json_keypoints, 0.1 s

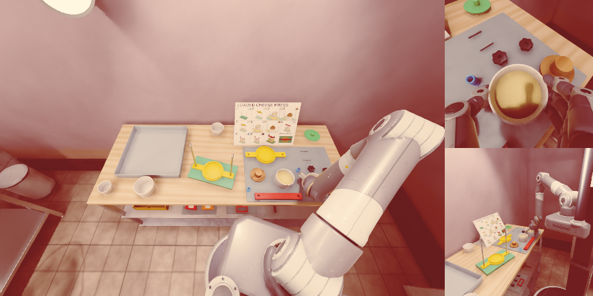R 552 -195 56, 56 -28 -78, -44 -90 0, 98, tips 0 -63 176, 30 54 178, 0 58 178, -30 55 178. Base. Head 19 55. Camera 8 180 980, 54 19 -82, 33 -94 0
{"arm": {"points": [484.0, -161.3, 149.6, 577.9, -142.1, 56.3, 525.5, -247.9, 56.4], "thumb": [0.0, -62.9, 176.1], "index": [30.3, 53.8, 177.9], "middle": [0.0, 58.5, 177.7], "ring": [-30.3, 54.5, 177.9]}, "base": [0.0, 0.0, 0.000], "head": [0.339, 0.966]}

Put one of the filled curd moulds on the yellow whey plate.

{"arm": {"points": [483.7, -160.4, 159.9, 574.3, -147.9, 66.7, 528.5, -240.2, 66.8], "thumb": [0.0, -43.9, 176.2], "index": [30.3, 43.8, 177.9], "middle": [0.0, 42.5, 177.7], "ring": [-30.3, 43.6, 177.9]}}
